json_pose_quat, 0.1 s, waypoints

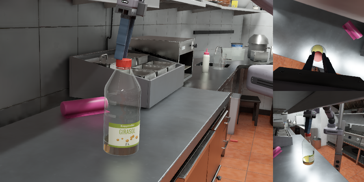R 210 571 300, 10 14 -99, 80 -60 0, 32. Camera -721 914 414, 90 -38 -22, -38 -92 4
{"arm": {"position": [0.210, 0.571, 0.300], "rotation": [0.038, -0.890, -0.447, -0.077], "gripper": 0.032}}

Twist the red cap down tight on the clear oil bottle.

{"arm": {"position": [0.212, 0.571, 0.272], "rotation": [0.014, -0.951, -0.301, -0.075]}}
